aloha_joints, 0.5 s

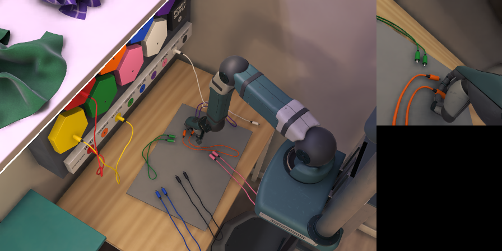R joints 19 79 98 -35 -4, 542 -156 4, -1 -4 -100, 96 -27 0, 1, tips 18 34 106, 18 58 107, 6 43 66. Torso joints 836. Base. Camera 95 681 1493, 27 -48 -83, -86 -51 1
[0.338, 1.387, 1.714, -0.609, -0.075, 0.01, 0.018, 0.034, 0.106, 0.018, 0.058, 0.107, 0.006, 0.043, 0.066, 0.836, 0.000, 0.000, 0.000]

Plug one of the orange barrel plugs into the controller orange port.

[0.301, 1.421, 1.748, -0.819, -0.708, 0.00, 0.017, 0.036, 0.105, 0.019, 0.055, 0.107, 0.006, 0.044, 0.064, 0.836, 0.000, 0.000, 0.000]
